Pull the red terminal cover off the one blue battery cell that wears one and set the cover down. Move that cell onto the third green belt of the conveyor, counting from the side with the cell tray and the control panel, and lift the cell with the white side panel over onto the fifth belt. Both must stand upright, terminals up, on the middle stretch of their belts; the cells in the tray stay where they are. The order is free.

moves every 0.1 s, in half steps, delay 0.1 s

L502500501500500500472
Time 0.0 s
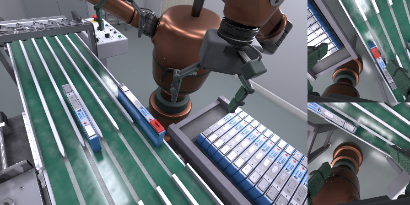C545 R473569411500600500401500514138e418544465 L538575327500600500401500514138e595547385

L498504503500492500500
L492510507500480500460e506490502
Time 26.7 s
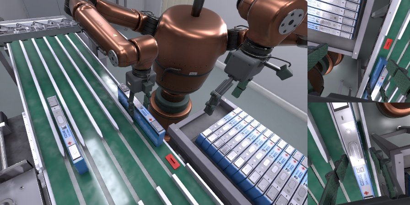C545 R496628368500600500580500560057e433552427 L563589344500600500420500440138e640540388

R500500500500500500460
R502498501500500500460
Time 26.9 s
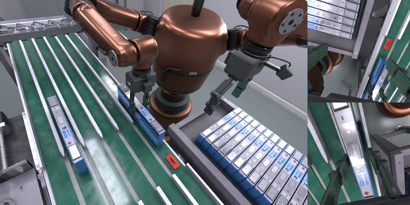C545 R496628368500600500580500560043e433552427 L563589344500600500420500440138e640540388

R502498501500500500465
hold
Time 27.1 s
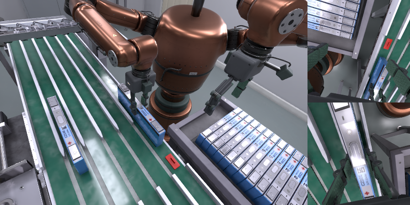C545 R496628368500600500580500560032e433552427 L563589344500600500420500440138e640540388

hold
hold
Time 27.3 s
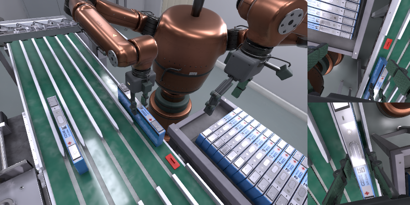C545 R496628368500600500580500560032e433552427 L563589344500600500420500440138e640540388

hold
R503496502
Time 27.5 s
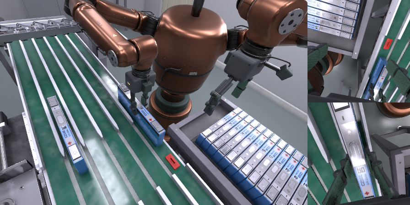C545 R496628368500600500580500560032e433552427 L563589344500600500420500440138e640540388

R503486502
R503472502
R503450502
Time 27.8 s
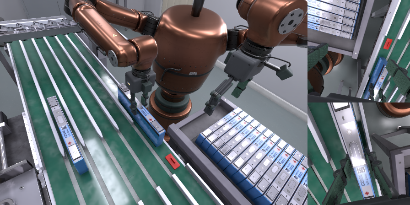C545 R496628368500600500580500560032e433552427 L563589344500600500420500440138e640540388

R503426502
R503414500
